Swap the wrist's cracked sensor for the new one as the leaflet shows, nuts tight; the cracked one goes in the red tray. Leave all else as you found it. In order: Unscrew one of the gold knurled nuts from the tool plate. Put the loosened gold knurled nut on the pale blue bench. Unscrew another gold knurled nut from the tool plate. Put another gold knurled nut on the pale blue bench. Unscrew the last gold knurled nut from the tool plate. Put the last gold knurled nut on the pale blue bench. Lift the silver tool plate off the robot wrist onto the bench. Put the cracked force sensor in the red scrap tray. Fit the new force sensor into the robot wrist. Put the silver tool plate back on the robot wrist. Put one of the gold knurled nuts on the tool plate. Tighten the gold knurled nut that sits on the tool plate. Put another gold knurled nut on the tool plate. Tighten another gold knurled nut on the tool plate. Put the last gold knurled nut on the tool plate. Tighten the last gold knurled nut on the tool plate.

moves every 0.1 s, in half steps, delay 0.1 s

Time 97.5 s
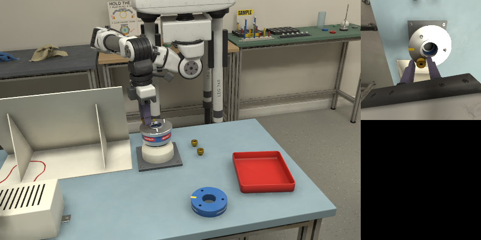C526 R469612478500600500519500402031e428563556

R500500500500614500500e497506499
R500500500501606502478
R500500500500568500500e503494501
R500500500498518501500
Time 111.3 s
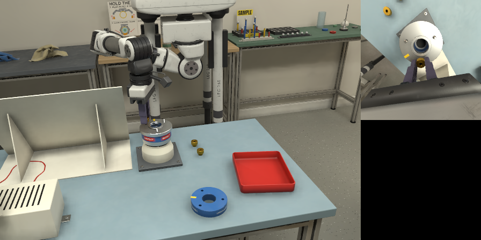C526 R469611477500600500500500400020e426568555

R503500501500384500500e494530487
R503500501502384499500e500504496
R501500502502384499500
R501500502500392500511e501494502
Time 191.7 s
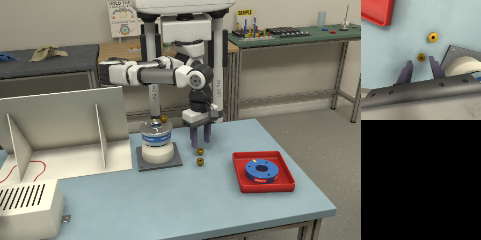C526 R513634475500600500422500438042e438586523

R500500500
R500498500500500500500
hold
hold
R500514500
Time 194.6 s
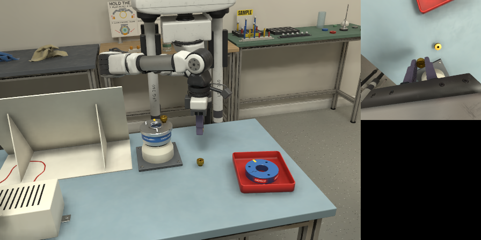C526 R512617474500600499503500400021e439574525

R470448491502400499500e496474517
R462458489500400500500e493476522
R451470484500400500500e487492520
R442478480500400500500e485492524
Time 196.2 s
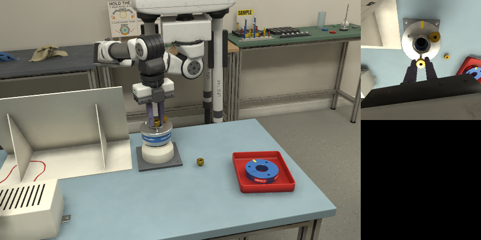C526 R479607464500600500591500541021e432571538

R501504502
R499508503
R499510503
R500510500
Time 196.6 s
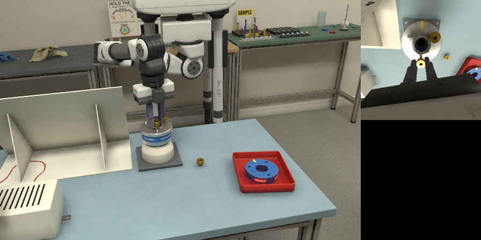C526 R478608465500600500591500541021e432572538

R500510500
R500510500
hold
hold
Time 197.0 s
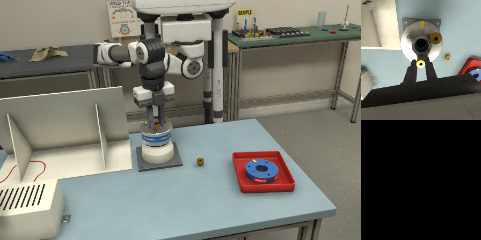C526 R479610465500600500591500541021e431573538

hold
R502502499
R501504497500506500500
R501504497500542500500
R501502497500582500500
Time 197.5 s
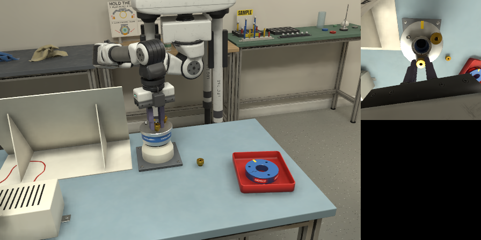C526 R479611465500600500593500537021e431573538

R501502497500602500500
R501502497500606500500
R501504497498608501500
R501504497498608501500
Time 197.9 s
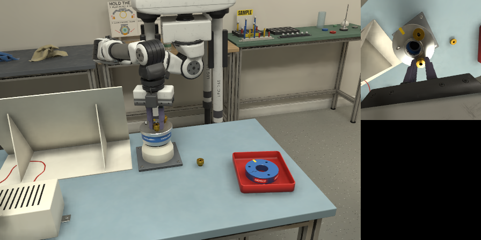C526 R479611465500600500594500466021e432567540

R501504497500606500500
R501504497500606500500e504486502
R501504497501606502500
R501504497501608502500e500500500
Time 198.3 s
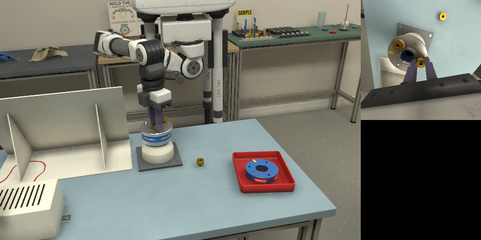C526 R479611465500600500544500410021e433563541

R499504498501608502500e499506498
R499504498500606500500
R499504498498606501500e498502501
R499504498501608502500
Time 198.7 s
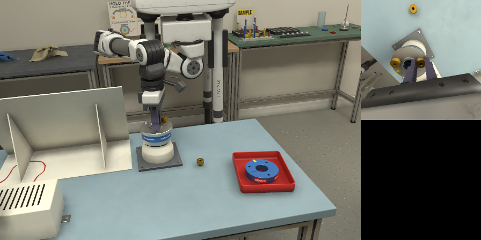C526 R479611465500600500469500405021e433563541

R500504500501608502500e499504498
R500504500500606500500e499504498
R500504500500606500500e500500500
R500504500501606502500e499506498
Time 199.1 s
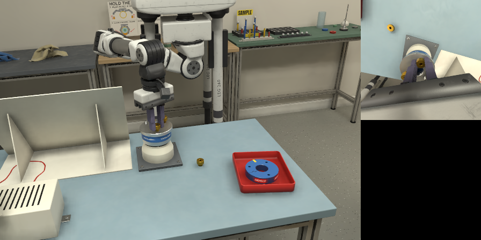C526 R479611465500600500412500453021e433562541

R500504500501606502500
R500504500501606502500e498506497
R500504500501608502500e499504498
R500504500500608500500e501496502
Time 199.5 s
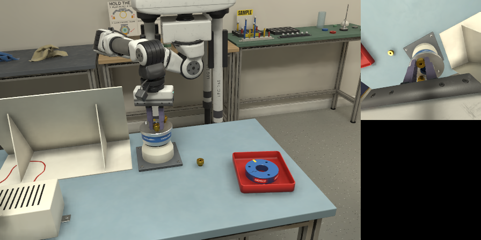C526 R479611465500600500404500528020e433563541

R500502500501606502500e500500500
R502502499501598502511
R502500499500562500500
R502500499500516500500
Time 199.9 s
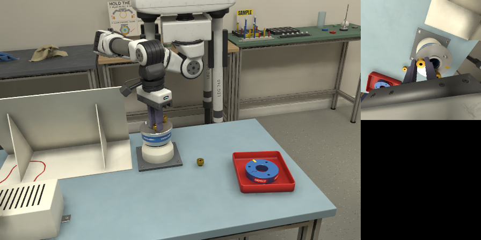C526 R479611465500600500446500584020e434561542

R502500499500458500500
R500500500500414500500
R500500500500392500500
R500500500500386500500
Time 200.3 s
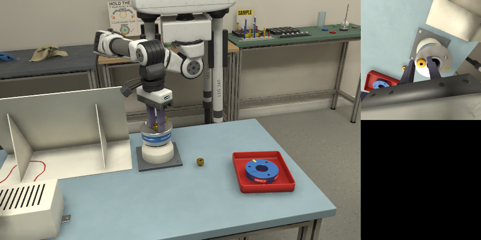C526 R479611465500600500419500559031e433566540

R500500500500384500500
R500500500500386500500
R500500500500386500500e498512497
R500502500500386500500
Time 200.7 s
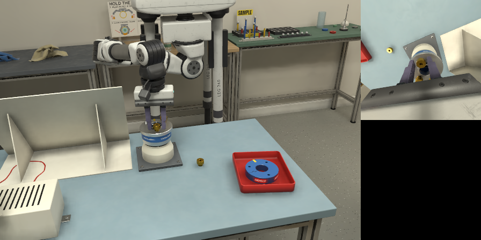C526 R479611465500600500402500480031e432571538

R500500500502386499500e499506498
R500500500501386497500e501494502
R500500500499386498500
R500500500500386500500e500498500
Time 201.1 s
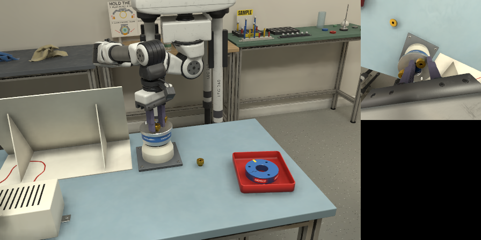C526 R479611465500600500458500409031e431572538

R500500500500386500500e501494502
R500500500500386500500
R500500500502386499500e499498503
R500500500502386499500e502496499
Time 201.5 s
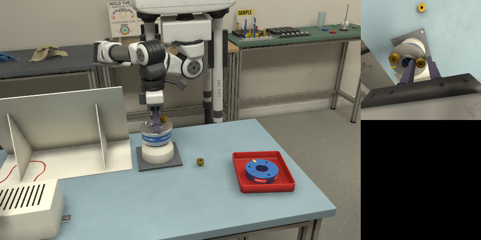C526 R479611465500600500530500404031e431572538

R500500500500386500500e500500500
R500500500499384498500e499498503
R500500500501384497500
R500500500500386500500
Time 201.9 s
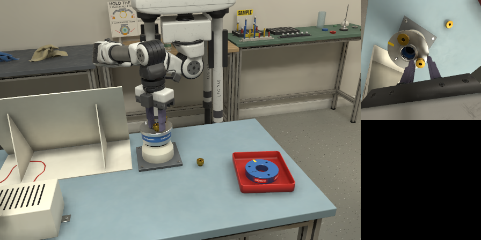C526 R479611465500600500595500468031e431572538

R500502500500386500500e498516494
R500500500500394500478e503490501
R500498500500434500500
R500500500500476500500
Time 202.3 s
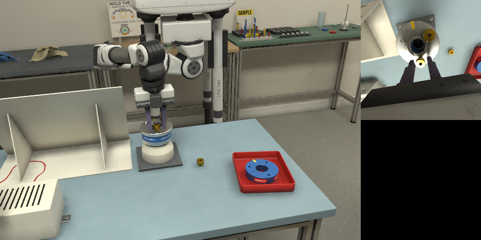C526 R479611465500600500594500534031e431573538

hold
R500500500
hold
hold
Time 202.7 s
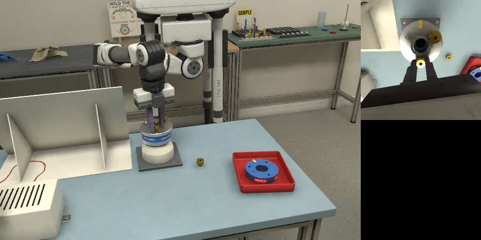C526 R479611465500600500593500537021e431573538

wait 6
R500498500500546500500
R500498500500590500500e505468511
R500498500500612500500
R501498502501614502500
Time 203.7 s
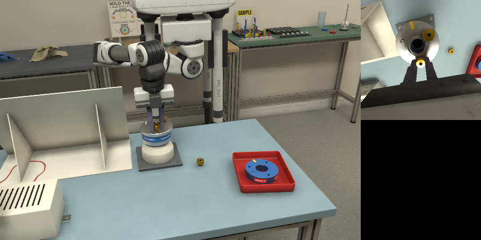C526 R479611464500600500600500497021e432568540

R501498502501614502500
R501498502500614500500
R502498499498614501500e502490503
R502498499499614503500
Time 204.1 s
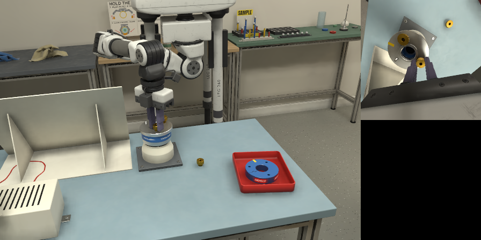C526 R479611465500600500564500424021e433563541

R502498499500614500500e501504497
R502498499500614500500e502500499
R502498499500614500500e501502497
R502498499500614500500e501498497
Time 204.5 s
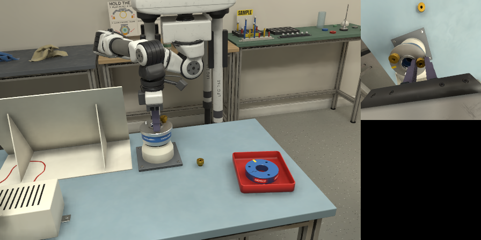C526 R478611465500600500487500401021e433563542

R502498499500614500500e500506496
R502498499501614502500e501504497
R502498499501614502500e503496498
R502498499500614500500e501500497
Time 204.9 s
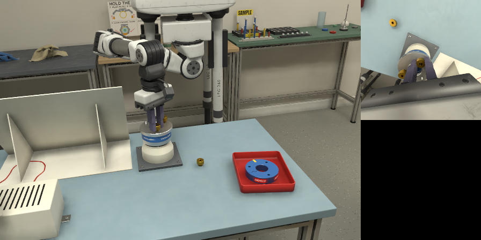C526 R479611465500600500418500443021e433563541

R502498499498616501500
R501498497498616501500e501502497
R501498497498614501500e501502497
R501498497500614500500e498510497
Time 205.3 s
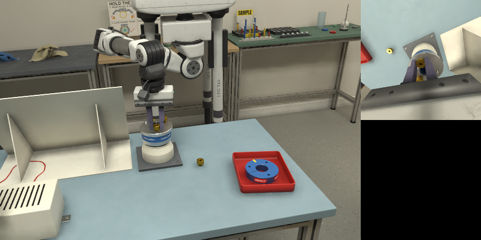C526 R479611465500600500403500523020e433563541

R501498497501614502500e502498499
R501498497499606503511e502496499
R501498497499568503500
R501498497500518500500
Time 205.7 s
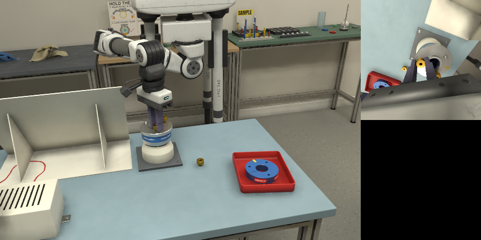C526 R479611465500600500446500584020e433562541

R501498497500458500500
R501498497500412500500
R501498497500388500500
R501498497499382498500
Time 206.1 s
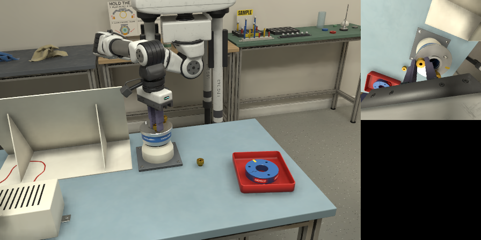C526 R479611465500600500420500560025e432567540

R500498500500384500500
R498500501500386500500e497520495
R500500500500386500500e499508498
R500500500500386500500
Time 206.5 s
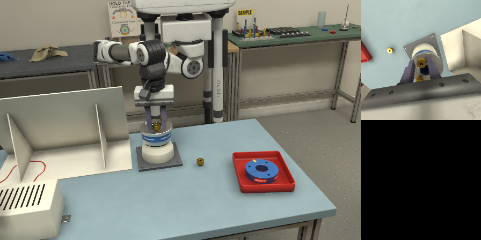C526 R479611464500600500402500480031e432571538

R500500500502386499500e499496503
R500502500501386497500
R500500500499386498500e498504501
R500500500500384500500e501494502
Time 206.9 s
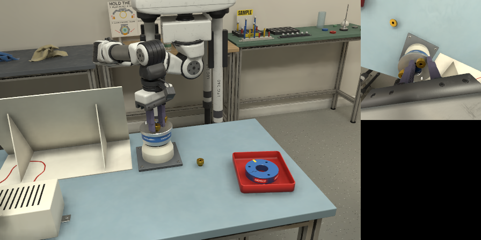C526 R479611465500600500449500414031e431572538

R500500500500386500500
R500500500500386500500e500498500
R500500500502386499500e501494502
R500498500502386499500
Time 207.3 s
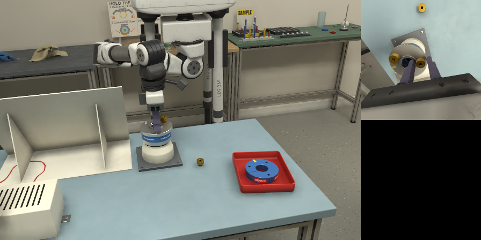C526 R479611464500600500530500405031e432571538

R500500500500386500500e499498503
R500502500499386498500e499496503
R499500503499386498500e498502501
R500500500502386499500e499498503
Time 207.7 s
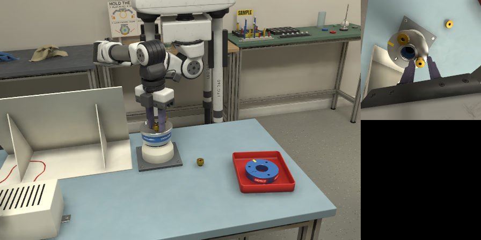C526 R479611465500600500591500458031e431572538

R500500500500386500500
R500500500500392500478
R500500500500432500500
hold
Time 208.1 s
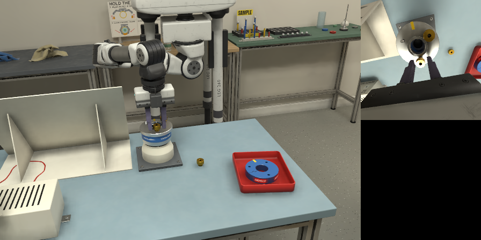C526 R479611465500600500594500534031e431575537

hold
hold
hold
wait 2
R500500500500544500500e502482506
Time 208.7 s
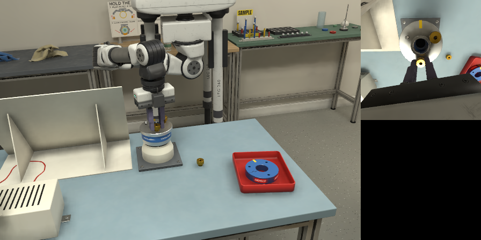C526 R479611465500600500593500537021e431574537

R500500500500590500500
R500500500500612500500
R500500500501614502500
R501500502501614502500
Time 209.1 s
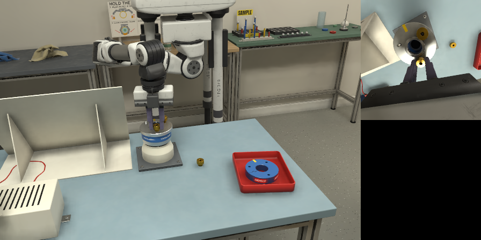C526 R479611465500600500597500476021e432568539

R501500502501614502500
R503500501501614502500
R503500501501614502500e505486504
R502500499501614502500
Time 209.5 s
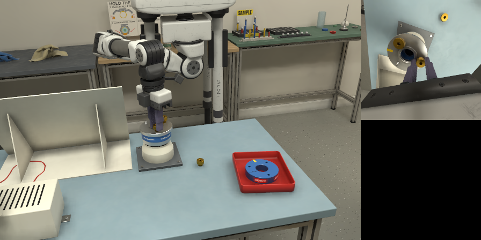C526 R478611465500600500547500412021e433563541

R502500499500614500500e499504498
R502500499500614500500e499502498
R502500499500614500500e498510497
R502500499498614501500e502500499
